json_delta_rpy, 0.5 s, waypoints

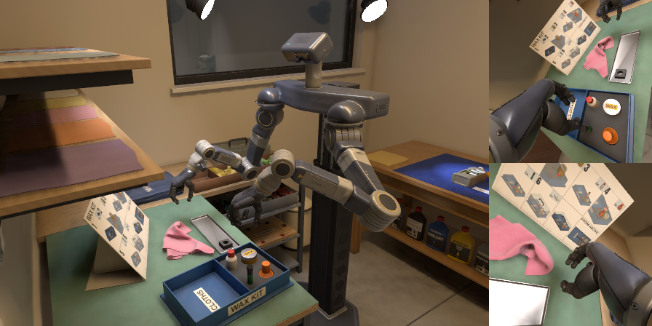R 492 -278 918, 0 0 -100, 96 -29 0, 34, tips 15 22 124, 24 71 125, 7 71 125, -10 40 66, -21 39 59. L 467 193 1025, 0 0 -100, -72 69 0, 34, tips 15 -22 124, 23 -71 125, 6 -71 125, -10 -40 65, -21 -39 59. Base. Camera 955 988 1576, -49 -80 -35, -85 53 -3

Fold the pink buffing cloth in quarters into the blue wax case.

{"right": {"position": {"x": 13.5, "y": 57.8, "z": -33.6}, "rotation": {"roll": -0.2, "pitch": -0.1, "yaw": -16.3}, "grip": 0.36, "thumb": {"thumb_x": 0.1, "thumb_y": -0.3, "thumb_z": 0.0}, "index": {"index_x": 0.0, "index_y": 0.4, "index_z": 0.0}, "middle": {"middle_x": 0.2, "middle_y": 0.2, "middle_z": 0.2}, "ring": {"ring_x": -0.2, "ring_y": 0.0, "ring_z": 0.5}, "little": {"little_x": 0.4, "little_y": 0.0, "little_z": 0.1}}, "left": {"position": {"x": 30.3, "y": -171.6, "z": -73.2}, "rotation": {"roll": -0.2, "pitch": -0.1, "yaw": -30.9}, "grip": 0.38, "thumb": {"thumb_x": 0.0, "thumb_y": 1.1, "thumb_z": -0.1}, "index": {"index_x": -0.1, "index_y": -1.6, "index_z": -0.1}, "middle": {"middle_x": 1.0, "middle_y": -0.7, "middle_z": -0.1}, "ring": {"ring_x": 0.0, "ring_y": 0.0, "ring_z": 0.7}, "little": {"little_x": 0.2, "little_y": 0.1, "little_z": -0.1}}}
